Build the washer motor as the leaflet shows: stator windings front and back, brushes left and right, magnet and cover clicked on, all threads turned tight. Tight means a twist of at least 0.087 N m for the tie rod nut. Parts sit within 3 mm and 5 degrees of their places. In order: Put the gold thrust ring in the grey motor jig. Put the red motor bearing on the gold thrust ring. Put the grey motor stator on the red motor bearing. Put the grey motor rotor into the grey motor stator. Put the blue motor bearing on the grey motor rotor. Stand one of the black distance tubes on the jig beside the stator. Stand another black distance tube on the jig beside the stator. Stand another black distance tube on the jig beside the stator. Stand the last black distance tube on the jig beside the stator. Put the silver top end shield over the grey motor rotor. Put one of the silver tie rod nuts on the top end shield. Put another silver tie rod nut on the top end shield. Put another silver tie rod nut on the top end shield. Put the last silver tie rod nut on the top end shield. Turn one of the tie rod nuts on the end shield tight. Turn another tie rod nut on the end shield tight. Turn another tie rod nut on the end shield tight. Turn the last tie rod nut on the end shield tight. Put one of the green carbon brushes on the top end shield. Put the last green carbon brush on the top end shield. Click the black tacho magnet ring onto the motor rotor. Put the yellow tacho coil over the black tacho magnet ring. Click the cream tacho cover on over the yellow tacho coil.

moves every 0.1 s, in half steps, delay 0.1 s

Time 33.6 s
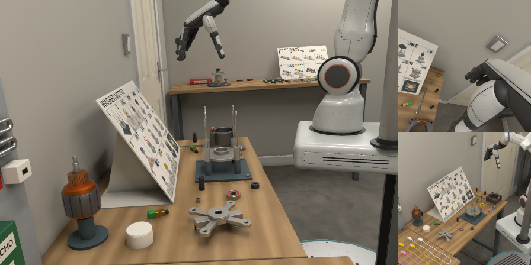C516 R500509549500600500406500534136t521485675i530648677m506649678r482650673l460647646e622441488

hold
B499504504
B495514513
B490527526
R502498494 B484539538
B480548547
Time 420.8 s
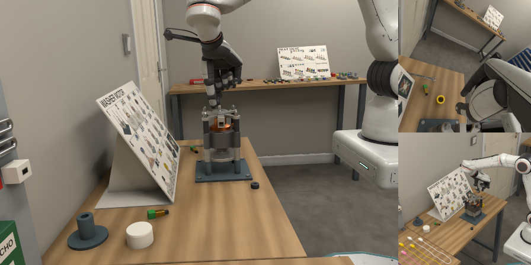C516 R509545495499600502543499590006t521546677i522586678m509562605r486557594l470556585e601446464

R465556547500536500500
R468554543500536500500
R468554543497536500500
R468554543497534500500
R467554545499534502500
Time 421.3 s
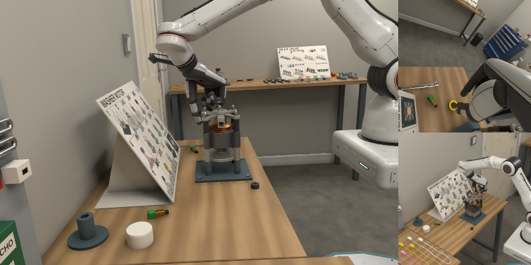C516 R499561507501600501572499569006t521546677i522586678m509562605r486557594l470556585e578460470

R465558544499536502500
R468556543499534502500
R471552539499530502500
R479542529499522504500
R487530518499514504500
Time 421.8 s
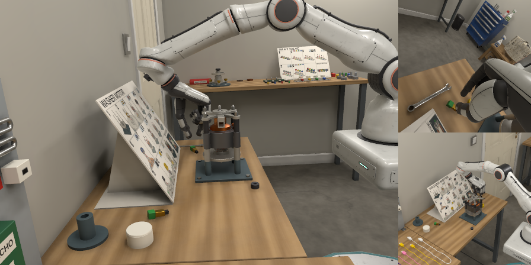C516 R490577518501600499590499543006t521546677i522586678m509562605r486557594l470556585e561482479

R497512508
hold
hold
hold
hold
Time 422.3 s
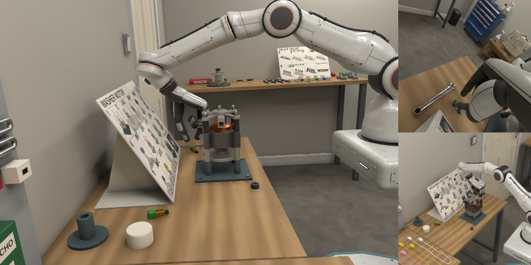C516 R489580520500600499592501540006t521546677i522586678m509562605r486557594l470556585e558486481

R501498498
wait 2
R501512498
R503526500
R502532501
R502528501
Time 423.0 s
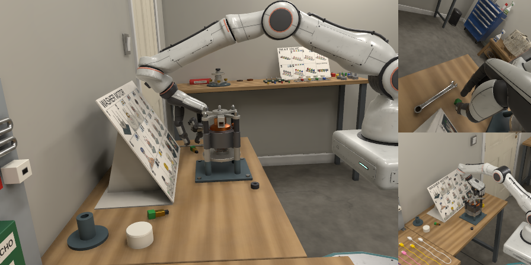C516 R489584520500600499592500540006t521546677i522586678m509562605r486557594l470556585e558487481

R502520501
R501512498
R501504498
hold
hold
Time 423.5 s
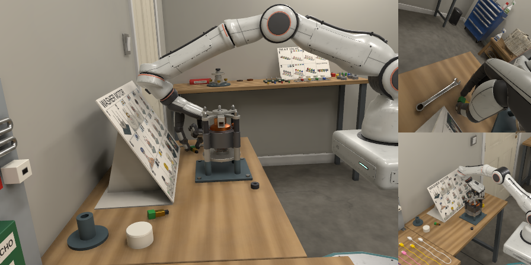C516 R489588520500600499592500540006t521546677i522586678m509562605r486557594l470556585e557489481

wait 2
Rt500503500i500497500
Rt500505500i500495500
Rt500505500i500495500
Rt500501500i500499500
Rt501505498i501495498m500500499r500500499l500500499
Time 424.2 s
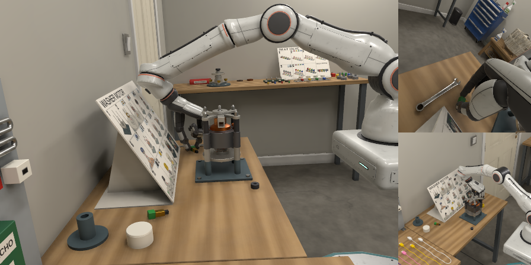C516 R489588520500600499592501540002t521549677i522584679m509562605r486557594l470556585e557489481

Rt501510497i502490497m500499495r500500496l500500496
Rt501513496i502488496l501501496
Rm500500495r500500496l501501496
Rt501513496i501488496m500500495r500500496l501501496
Ri502488496r500500496
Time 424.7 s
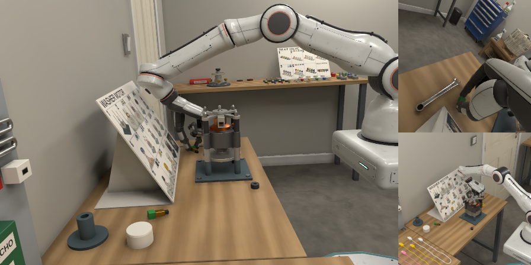C516 R489588520500600499592501540000t521550676i523582678m509562600r486557590l470556580e557489481

Rm500500496r500501496l500501497
R502496501m500500496r500501496l500501497
R502486501
R504470498500502500500m500500496r500501496l500501497
R511452488500506500500
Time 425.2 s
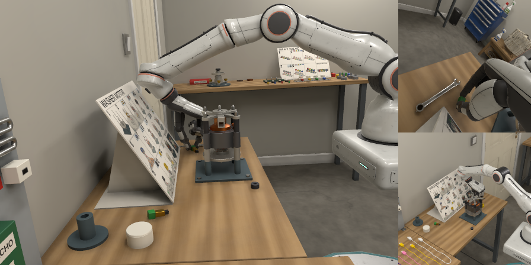C516 R489587520500600499592501540000t521550676i523582678m509562594r486558583l470558575e557489481

R522440477498510499500m500501497r499502498l500501498
R536430465497518498500
R547422453494526498500t502512496m500502498r499502499
R554420448492528497500
R556420444492528497500
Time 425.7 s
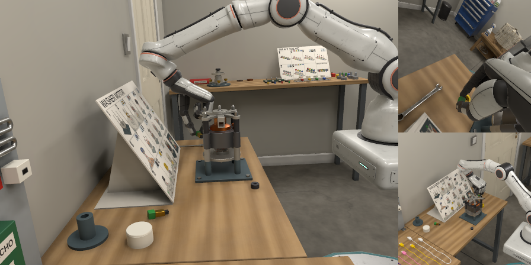C516 R496570512499600497596501527001t521550676i523582678m509564590r486560580l469559573e564477480

R556422444492528497500
R555426446492528497500
R546444452492524497500
R535464459492518497500
R520492470495510496500
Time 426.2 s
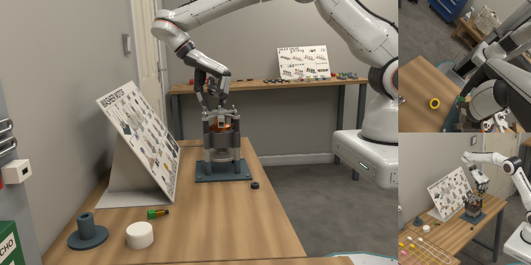C516 R509550498498600492600502502002t521550676i523582678m509565589r485560580l469559572e577462477

R510512480
R504516491
R502504497
hold
hold
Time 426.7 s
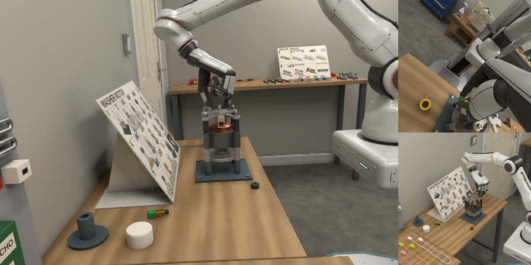C516 R512551493499599490600500498002t521550676i523582678m509565589r485560580l469559572e578461476

R503500500501508498500
R502500497503512500500
R502498494503510500500
R503498492501508498500
R503498490
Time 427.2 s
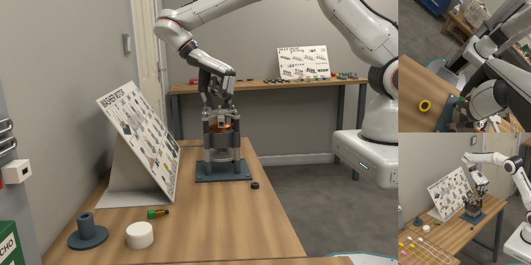C516 R512551492499600491600500492002t521550676i523582678m509565589r485560580l469559572e578461476

R501500488
R502498491
hold
hold
hold
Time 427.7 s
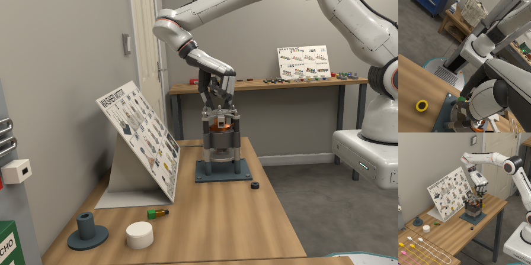C516 R512551490500600491599499490002t521550676i523582678m509565589r485560580l469559572e578461476

hold
R500498493
R501498486
R502500484502500501500
R502498484
R501498481
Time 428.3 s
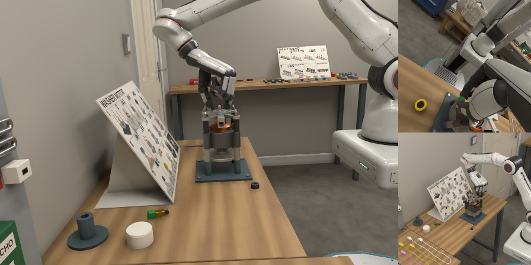C516 R512551488499600492599500490002t522550676i523582678m509565589r485560580l469559572e578461475

R500498483t503512497r500501499
R502498484
R501498486
hold
R501500498
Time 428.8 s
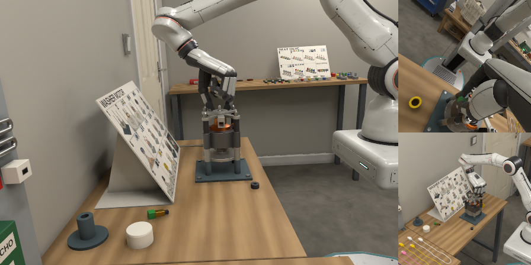C516 R512551483500600492599500490002t521550676i523582678m509565589r486561580l469559572e578461473

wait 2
Rt502509497i501491497
Rt501503499i500497499
Rt500499500i500501500
Rt500499500i500501500
Rt500498500i500502500
